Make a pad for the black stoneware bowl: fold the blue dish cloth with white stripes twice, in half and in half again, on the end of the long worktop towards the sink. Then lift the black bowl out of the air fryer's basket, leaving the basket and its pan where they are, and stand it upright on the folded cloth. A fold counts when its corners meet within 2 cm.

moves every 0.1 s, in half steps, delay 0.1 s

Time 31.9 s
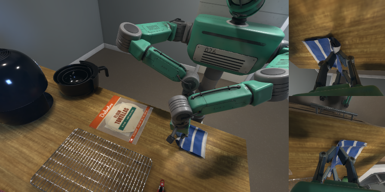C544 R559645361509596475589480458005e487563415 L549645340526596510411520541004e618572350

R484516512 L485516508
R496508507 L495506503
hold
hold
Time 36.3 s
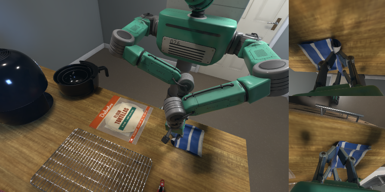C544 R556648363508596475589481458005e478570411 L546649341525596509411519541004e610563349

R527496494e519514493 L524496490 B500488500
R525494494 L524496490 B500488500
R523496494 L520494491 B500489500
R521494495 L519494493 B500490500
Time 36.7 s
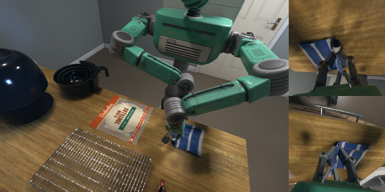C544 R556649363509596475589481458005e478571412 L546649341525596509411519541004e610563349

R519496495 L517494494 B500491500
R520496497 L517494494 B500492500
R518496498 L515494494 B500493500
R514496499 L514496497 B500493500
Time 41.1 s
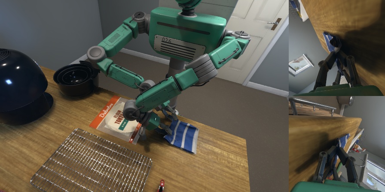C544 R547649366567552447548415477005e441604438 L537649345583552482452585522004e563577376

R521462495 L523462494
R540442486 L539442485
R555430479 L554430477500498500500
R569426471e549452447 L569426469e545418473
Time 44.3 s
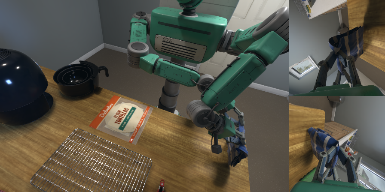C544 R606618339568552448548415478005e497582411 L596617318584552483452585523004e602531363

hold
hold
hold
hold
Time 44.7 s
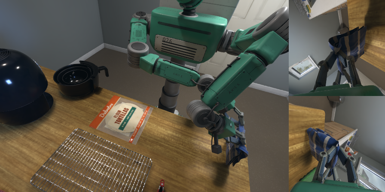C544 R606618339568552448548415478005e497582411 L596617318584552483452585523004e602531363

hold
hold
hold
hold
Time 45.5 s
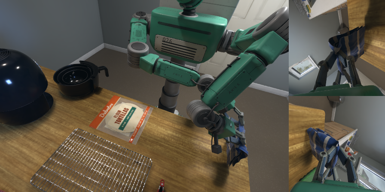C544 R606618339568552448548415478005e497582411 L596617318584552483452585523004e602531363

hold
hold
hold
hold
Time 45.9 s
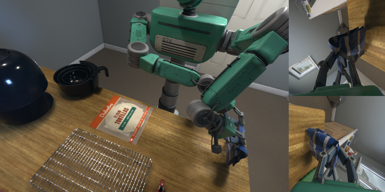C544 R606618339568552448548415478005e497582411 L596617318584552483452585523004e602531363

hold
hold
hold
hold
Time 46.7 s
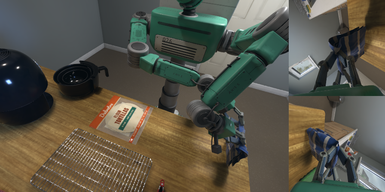C544 R606618339568552448548415478005e497582411 L596617318584552483452585523004e602531363

hold
hold
hold
hold
R484504512 L484506510
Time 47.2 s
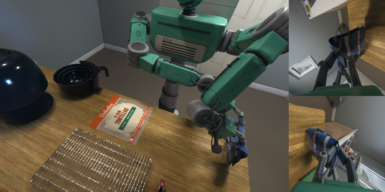C544 R606618339568552448548415478005e497582411 L596617318584552483452585523004e602531363

R466514520501502498500 L467516518498502500500
R445524527e444530507 L446524525
R434530534e435534511 L434528532
R429534537e428532517 L426532536
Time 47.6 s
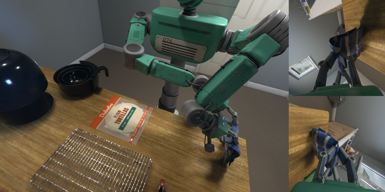C544 R600621342567552447547415477005e489585412 L590621320583552482452585522004e597534364

R427534540 L425532538
R427534540 L427532538
R427534540 L427532538e449552510
R429534537 L427534538
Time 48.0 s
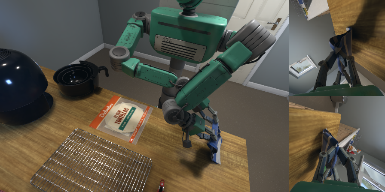C544 R585629350568552447547415477005e473593416 L575629328584552482452585522004e585542366

R429534539 L429536537
R429536537 L428536535
R429538537 L428536535
R435540536 L434538534
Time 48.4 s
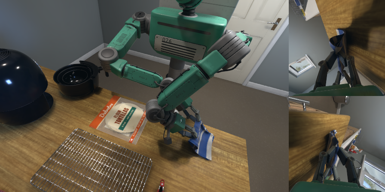C544 R569636357568552447547415477005e458598424 L559637335584552482452585522004e574553370

R442538532 L441536530
R453534528 L453532526
R462528521 L462528521
R473522517 L473522515
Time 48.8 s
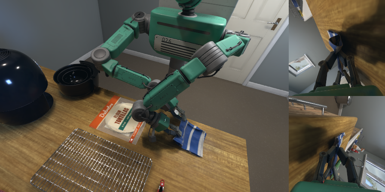C544 R556645363568551447547415477005e447603433 L546645341584552482452585522004e564565375

R482516512 L482516510
hold
L500500502
R504498501
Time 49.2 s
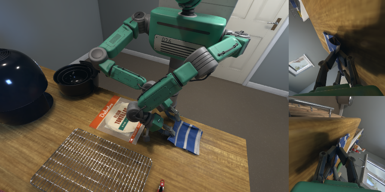C544 R551649365568551447547415477005e443605436 L541649344584552482452585522004e561571378

hold
hold
R503496503500500502510 L504496501500500502511
hold
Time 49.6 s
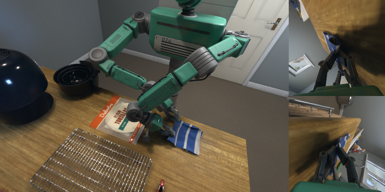C544 R551649365568552447547415477005e443605436 L541649344584552482452585522004e561571378

R504496501500500500500
R504498501
L502498501
hold
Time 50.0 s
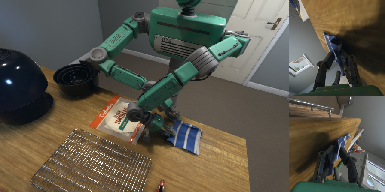C544 R551649365567552448548415477015e444605436 L541649343583552482452585523015e561570378

R500496502 L500494502
R489484507 L491482506
R474470512500500502500 L480470511500498502500
R454458523503502505500e460440514 L469456516502496508500e496494507
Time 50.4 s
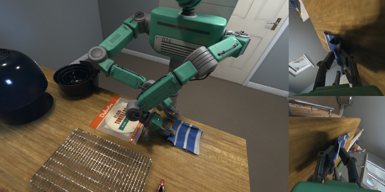C544 R548646366567552448548415477015e441602437 L539646344583553482451584523015e560570379

R440448533508506508500 L467446516501494514500
R427442540517512512500 L480444509502490524500
R422440543524516515500 L494448501502486533504
R418442546526518516500 L510450491502484536500
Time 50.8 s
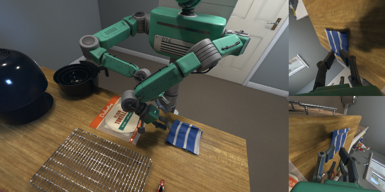C544 R535637373560561448551421467015e432591441 L533637346576563487440577520015e562563379

R416446546525516517500 L521452485504484536508
R413450549524516515500 L536456477504484536500
R411452550522516513500 L546460471504484536512
R411456550522514513500 L561464461502484536500e608448452
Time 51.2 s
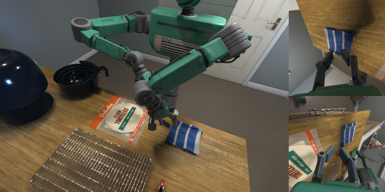C544 R516626383547575453553433448015e423572451 L538628342558581496420558514027e576546371

R409458550522512513500e467456576 L573470454502484536505e620458453
R407462551520512514500e467468580 L587480449504486534500e628470458
R406466553519514512500e472476581 L596486444503486532503e629480465
R404470554519512512500e476482582 L598492444503488528500e625492473
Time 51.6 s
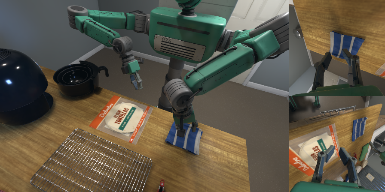C544 R496618393536584460553446435015e415561468 L553623332536593503407535505036e601535362

R404474554519512512500e480488579 L598498446502490526500e619504480
R401476552519512512500e483492578 L598504446502490524500e613514484
R401478552517512512500e487498575 L599508448501490522504
R401480552517512512500e490504570 L597510450503490520500
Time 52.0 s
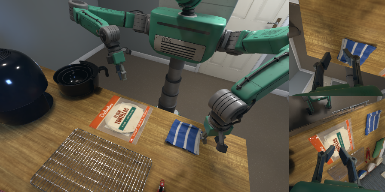C544 R476613404526591468550459424015e410559486 L574623320517598507401517498040e629534357

R399484553519512512500 L596514453503492520500
R399486553519512510500 L587514459502494516500
R399490553517512510500 L572512466499494513500
R397492553517512512500 L554508475500496508500
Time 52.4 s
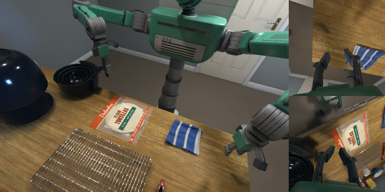C544 R455610415517596478546472416015e409560502 L593626311503600509400503493041e649539358

R396496555519512512500 L538504485499498506500
R395498553519512512500 L519502493
R395502553519512512500e502518533
R395504553520514514500
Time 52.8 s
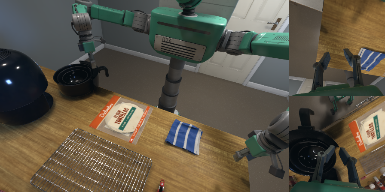C544 R433609425508599489540487409015e409562513 L599628308499600509400499491041e657542359

R398510555518514514500
R401514552512508509500
R405518551508504506500
R416520546
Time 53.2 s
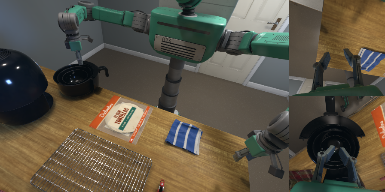C544 R412612436501600499534498406015e410566521 L599628308499600509400500491041e656541359

R431522539
R451520528
R469516518
R485508508
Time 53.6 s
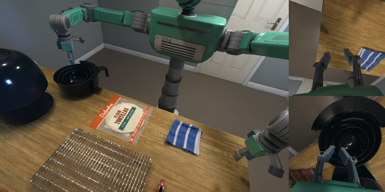C544 R398617443500600500533500406015e411569527 L599628308499600509400500491041e656541359

hold
R502496501
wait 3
R504494499
R506494499 L504498501
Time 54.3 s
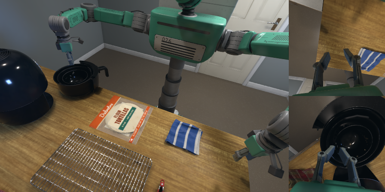C544 R397618444499600500533500406015e411570528 L599628308499600509400500491041e656541359

R506494499
L504498499
hold
hold
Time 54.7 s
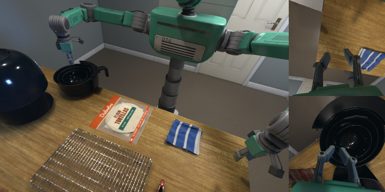C544 R397618443499600500533500406015e411570528 L599628308499600509400500491041e656542359

R501512506
R501528512500500498500
R499542515
R500546510502502500500
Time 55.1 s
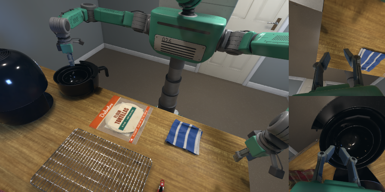C544 R397621444500600500533500406015e412571529 L599628307499600509400500491041e656542359

R503544503
R504538501500500500500 L504498501
R502532501
R502528501
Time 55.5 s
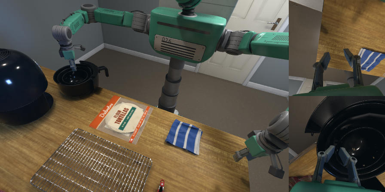C544 R397631445500600501533500405015e412572529 L599628307499600509400500491041e656542359

R504520499
R504512499
R502506501
hold
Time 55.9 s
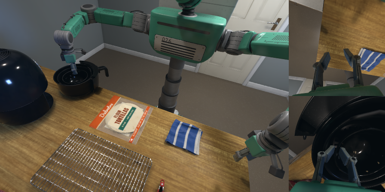C544 R397636445500600500533500406015e411572528 L599628307499600509400500491041e657542359

hold
R502498501500500500485
hold
hold
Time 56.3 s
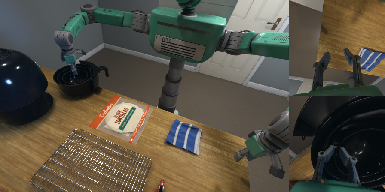C544 R397637445500600501533501406015e411572528 L600628307499600509400500491041e657542359

hold
hold
hold
R502496501498500500500
R502492500487500497500
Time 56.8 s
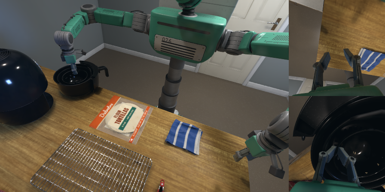C544 R397637445500600501533500406006e411572528 L600628307499600509400500491041e657542359

R502488500473500492500
R504482499469500489500
R504476501469500489500
R502472501467500489500
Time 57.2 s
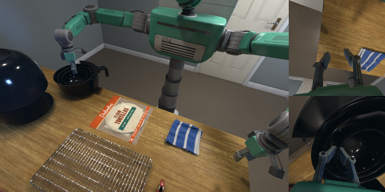C544 R397635445507598484532482407006e415576538 L599628308499600509400500491041e657542359

R500468502467502489500
R501462504469502491500
R503460503471500490500e518510535
R503466503476500493500
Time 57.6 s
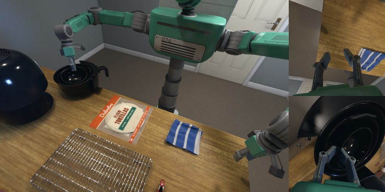C544 R397630445513593465530462412006e418579545 L599628308499600509400500491041e657542359

R503476503483500496500
R504484501491500496500
hold
R502492500498500500500
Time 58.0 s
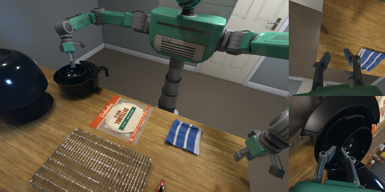C544 R397626446516587453528451418006e421581549 L599628308499600509400500491041e657542359

hold
R504490501
R505478503498500499500
R504460501
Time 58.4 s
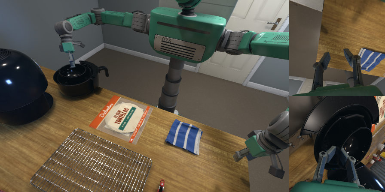C544 R397625445516587453528451418006e421581549 L599628308499600509400500491041e657542359

R508436500
R515420494
R535412483
R559414472
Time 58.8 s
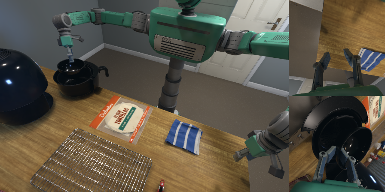C544 R398614445517587453528450418006e421580549 L599628308499600509400500491041e657542359

R579432459498494500500
R588452448498488499500
R595470443498482499500
R597482440498480499500
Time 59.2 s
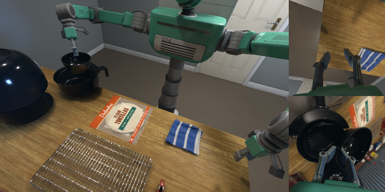C544 R412601437518587454531450419006e417576542 L600628308499600509400500491041e657542359

R597492440498482500500
R597496442498484500500
R599500442498484499500
R597502442498486499500
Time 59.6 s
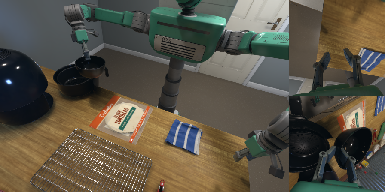C544 R432600424523587457542451424006e412569530 L599628307499600509400500491041e657542359

R597506442498486499500
R597508442498486499500e489470408
R595510443498486499500e495474399
R597512442498486499500e500472395
